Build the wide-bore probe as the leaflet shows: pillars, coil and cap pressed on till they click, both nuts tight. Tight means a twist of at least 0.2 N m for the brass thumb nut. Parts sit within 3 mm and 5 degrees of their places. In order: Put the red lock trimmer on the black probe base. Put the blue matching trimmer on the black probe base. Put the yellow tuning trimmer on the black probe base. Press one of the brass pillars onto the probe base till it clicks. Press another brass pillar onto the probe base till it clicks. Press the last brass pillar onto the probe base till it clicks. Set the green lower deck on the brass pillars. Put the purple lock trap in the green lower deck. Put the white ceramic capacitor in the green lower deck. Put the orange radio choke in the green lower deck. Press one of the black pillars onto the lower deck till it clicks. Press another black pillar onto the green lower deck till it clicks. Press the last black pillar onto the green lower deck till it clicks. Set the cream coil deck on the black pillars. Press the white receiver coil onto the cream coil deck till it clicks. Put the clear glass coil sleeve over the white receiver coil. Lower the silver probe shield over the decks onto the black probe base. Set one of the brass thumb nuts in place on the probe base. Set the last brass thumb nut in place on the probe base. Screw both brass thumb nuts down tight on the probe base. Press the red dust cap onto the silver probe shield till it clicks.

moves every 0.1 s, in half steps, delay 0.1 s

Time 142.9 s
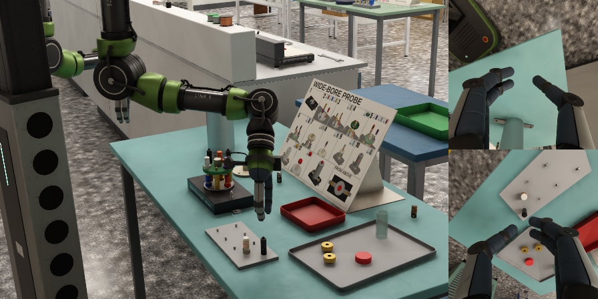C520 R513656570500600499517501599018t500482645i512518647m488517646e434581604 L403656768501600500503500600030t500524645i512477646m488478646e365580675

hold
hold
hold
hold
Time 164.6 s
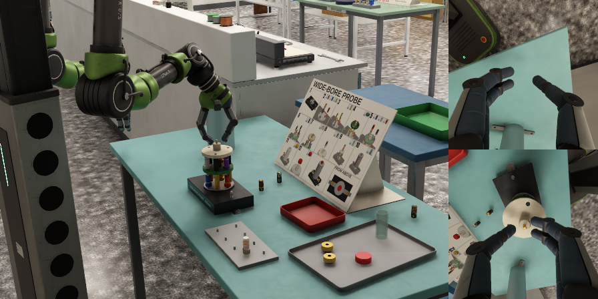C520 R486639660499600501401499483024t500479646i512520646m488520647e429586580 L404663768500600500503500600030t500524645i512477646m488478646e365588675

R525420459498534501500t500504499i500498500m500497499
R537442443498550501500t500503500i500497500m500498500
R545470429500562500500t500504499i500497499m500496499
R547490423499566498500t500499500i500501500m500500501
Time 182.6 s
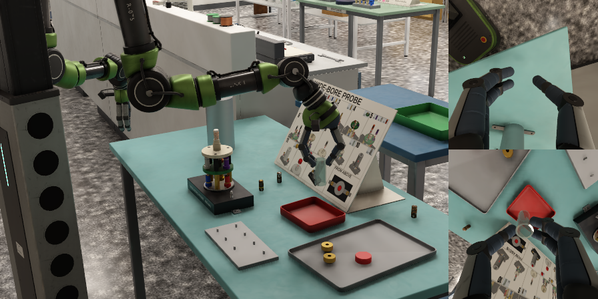C520 R550642614501600500402501522021t500481645i512519647m488519646e449589604 L404663768500600500503500600030t500524645i512477646m488478646e365588675

R391448578
R391448578501494502500
R390448577
R392448575501496502500
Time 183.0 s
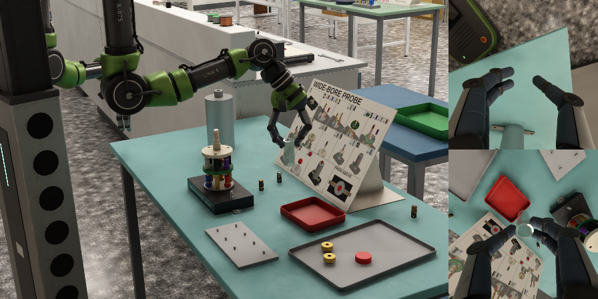C520 R532633627501600500402501519021t500481645i512519647m488519646e436589601 L404663768500600500503500600030t500524645i512477646m488478646e365588675

R393448577501496502500
R393448577501494502500
R391450578
R390450577500496503500
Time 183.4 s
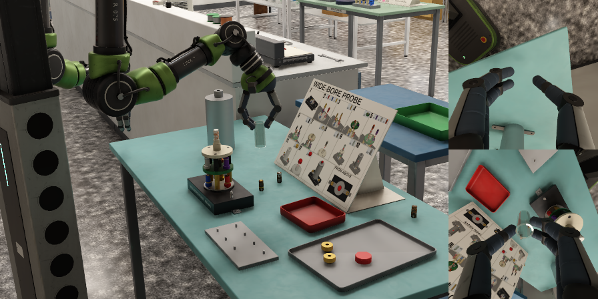C520 R513624640501600500401501516021t500481645i512519647m488519646e428588594 L404663768500600500503500600030t500524645i512477646m488478646e365588675

R391450578500496503500
R394452576
R402464570501496502500
R417478559
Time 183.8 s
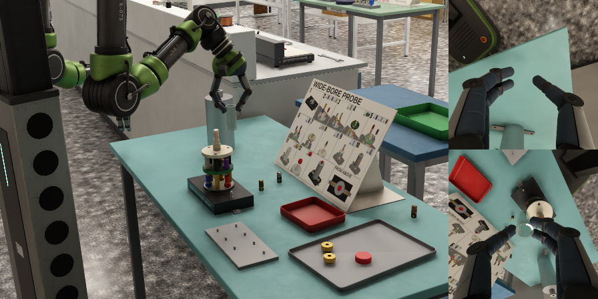C520 R495616653500600499401501514021t500481645i512519647m488519646e430588589 L404663768500600500503500600030t500524645i512477646m488478646e365588675

R443498540
R469512523
R489516508
hold
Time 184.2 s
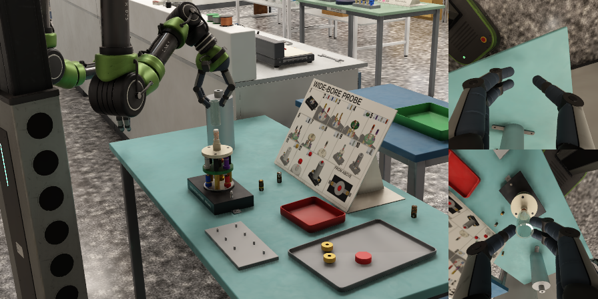C520 R486615659500600500401500513021t500481645i512519647m488519646e434588588 L404663768500600500503500600030t500524645i512477646m488478646e365588675

hold
hold
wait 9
R499502496501500502500t500506499m500494498
R501506494
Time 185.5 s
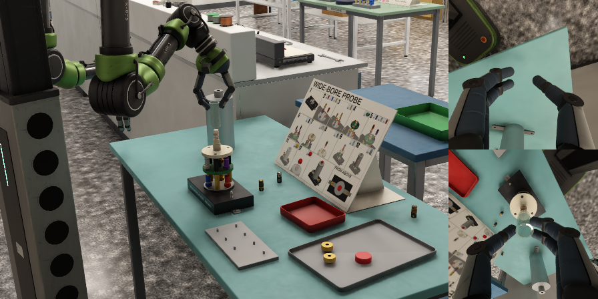C520 R486616660500600500401500513021t500481645i512519647m488519646e434588588 L404663768500600500503500600030t500524645i512477646m488478646e365588675

R501512494503500500500
R499518496
R498520497
R498524497
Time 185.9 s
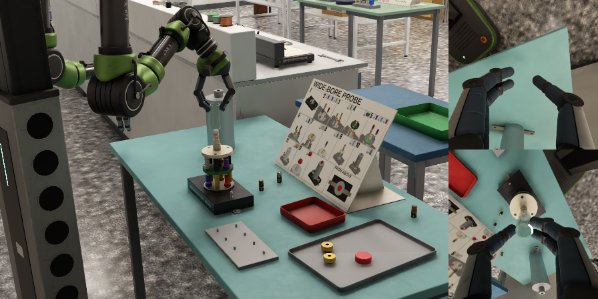C520 R486618659499600501401499513021t500481646i512519647m488519646e433588587 L404663768500600500503500600030t500524645i512477646m488478646e365588675

R499534498
R499546498
R499544498
R499536498
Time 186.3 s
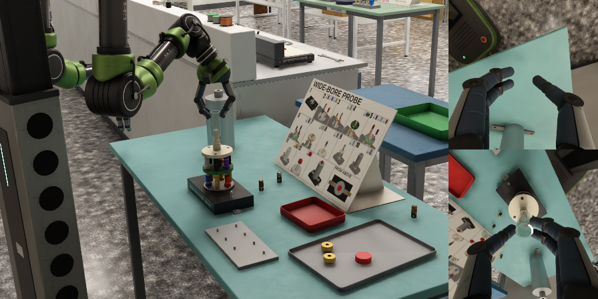C520 R486624659499600501401499513021t500481646i512519647m488519646e432587585 L404663768500600500503500600030t500524645i512477646m488478646e365588675

R499526498
R499522498
R499520498
R499520498
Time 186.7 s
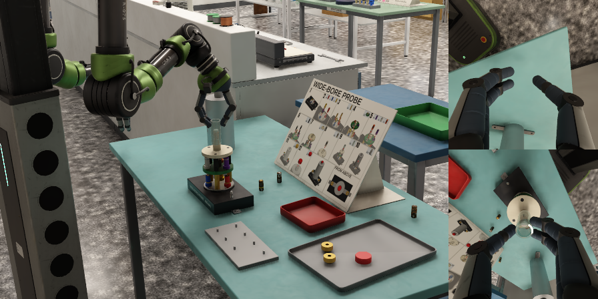C520 R486629659499600501401499513021t500481646i512519647m488519646e432587584 L404663768500600500503500600030t500524645i512477646m488478646e365588675

R499518498
R499514498
R499510498
R499508498
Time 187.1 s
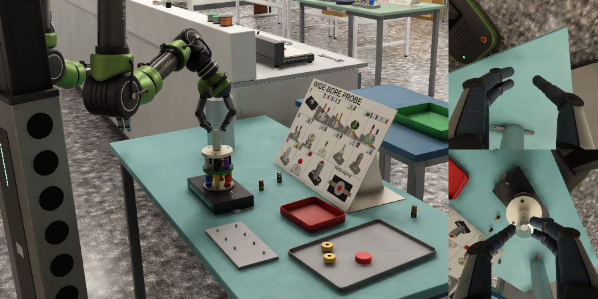C520 R486633659499600501401499513021t500481646i512519647m488519646e432587584 L404663768500600500503500600030t500524645i512477646m488478646e365588675

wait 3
R499498498t500505498i500496499m500496499
Rt500502500i500499500m500499500
Rt500499500i500501500m500501500
R499498498t500498500i500502500m500502500
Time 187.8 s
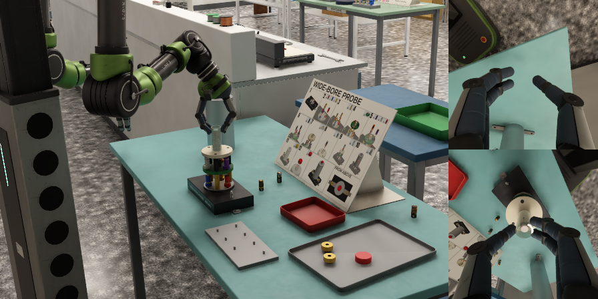C520 R486634659499600501401499513023t500480646i512520647m488520647e432587584 L404663768500600500503500600030t500524645i512477646m488478646e365588675

Rt500497500i500503500m500503500
R499496498t500497500i500503500m500503500
R499486498t500497500
R500476500t500496500i500503500m500503500
R500462507500498500500m500503500
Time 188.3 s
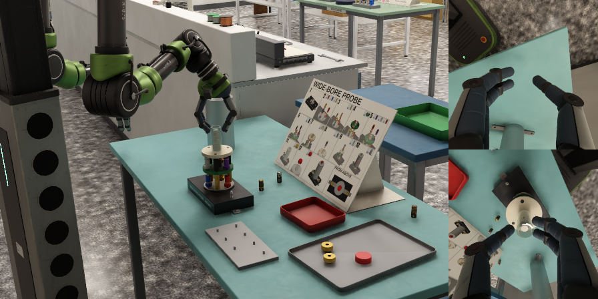C520 R486632659499600501401499513030t500476646i512523647m488523647e432587584 L404663768500600500503500600030t500524645i512477646m488478646e365588675

R500454520500496500500m500502500
R500456550500490500500i500501500
R499466583500486500500
R499478610498480501500
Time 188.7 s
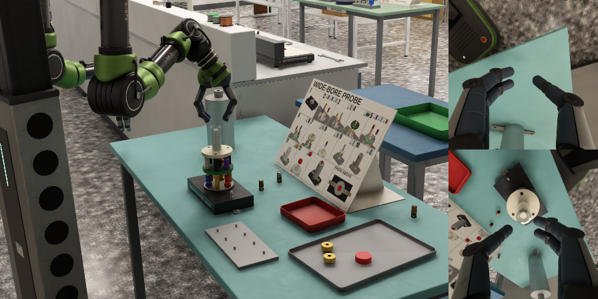C520 R486625664499600501400499510034t500474646i512525647m488525647e434588587 L404663768500600500503500600030t500524645i512477646m488478646e365588675

R500486627498478501500
R500490634500474500500
R500490637500474500500
R500490637502472499500
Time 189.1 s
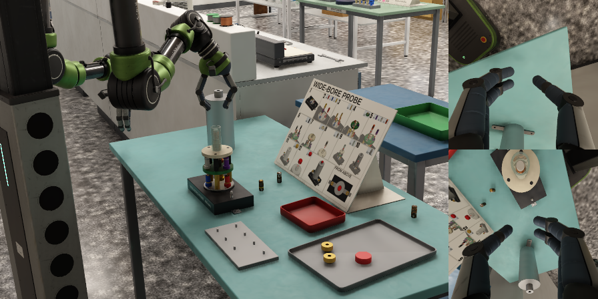C520 R486623686499600500400499496034t500474646i512525647m488525647e441589604 L404663768500600500503500600030t500524645i512477646m488478646e365588675

R500490637502472499500
R498492638503470500500
R500492637503470500500
R500490637502470499500
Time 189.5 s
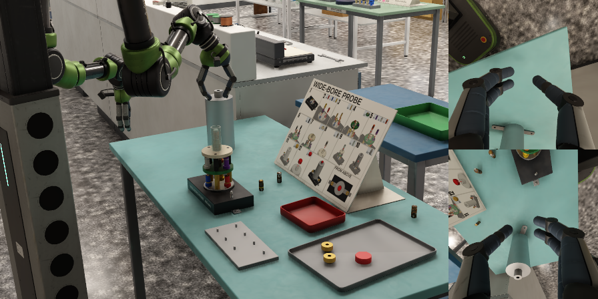C520 R486622709499600500402499480034t500474646i512525647m488525647e446587623 L404663768500600500503500600030t500524645i512477646m488478646e365588675

R501490636502470499500
R500490637502470499500
R501490636503472500500
R501492636503474500500
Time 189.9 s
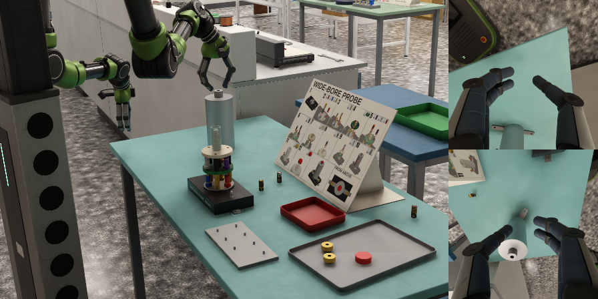C520 R486621733500600499407499463034t500474646i512525647m488525647e450580642 L404663768500600500503500600030t500524645i512477646m488478646e365588675

R502494633503476500500
R500500622502478499500
R499510603502482499500
R498518568502488499500
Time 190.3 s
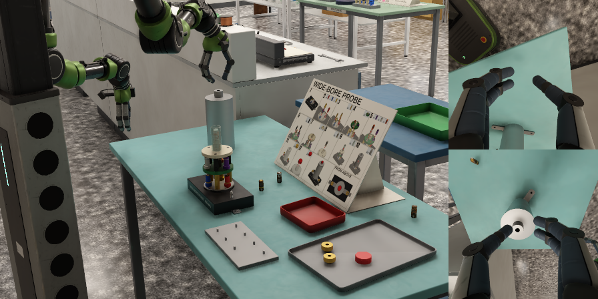C520 R486621756500600499413499450034t500474646i512525647m488525647e453568661 L404663768500600500503500600030t500524645i512477646m488478646e365588675

R499524536503492500500
R500518510
hold
hold
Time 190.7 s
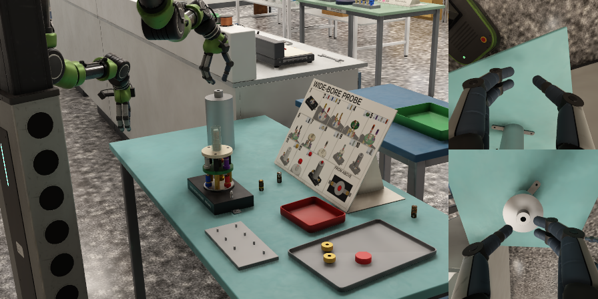C520 R486624763500600499416499446034t500474646i512525647m488525647e454560669 L404663768500600500503500600030t500524645i512477646m488478646e365588675

hold
hold
hold
hold
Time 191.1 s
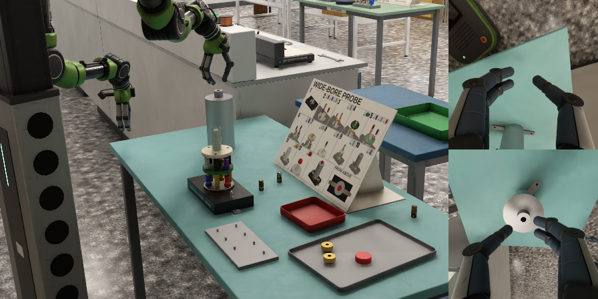C520 R486624763500600500416500446034t500474646i512525647m488525647e454560669 L404663768500600500503500600030t500524645i512477646m488478646e365588675

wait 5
R502498496
hold
hold
R499498496
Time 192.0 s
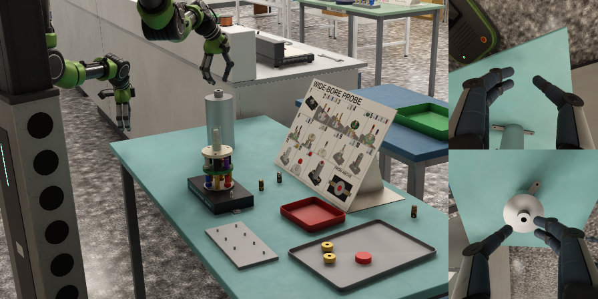C520 R486624763500600500416500446034t500474646i512525647m488525647e454561669 L404663768500600500503500600030t500524645i512477646m488478646e365588675

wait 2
R499520496
R499542496
R499552496
R500548497
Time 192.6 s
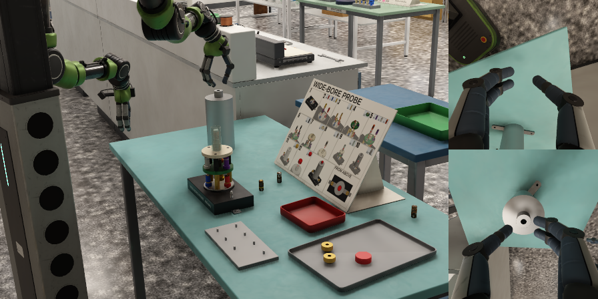C520 R486627762500600500416499446034t500474646i512525647m488525647e454560669 L404663768500600500503500600030t500524645i512477646m488478646e365588675

R500534497
R500522497t500505500i500495500m500496500
R500512497t500506500i500494500m500495500
Rt500506500m500495500
